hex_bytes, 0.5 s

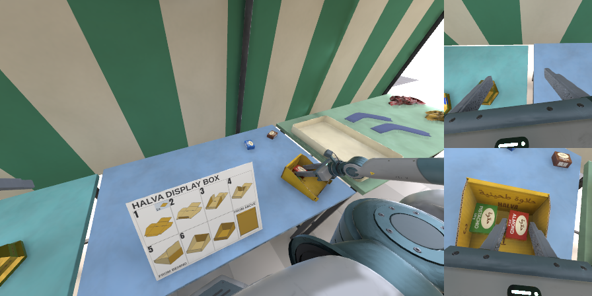R 442 636 522, -32 76 56, 79 -11 60, 56. L -604 354 202, -36 76 54, 83 0 55, 128. Base. Head -27 42. Camera 667, 0 67 74, 100 0 0

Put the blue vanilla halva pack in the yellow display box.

91082D51980080080090D800800800800800800000800800800800800
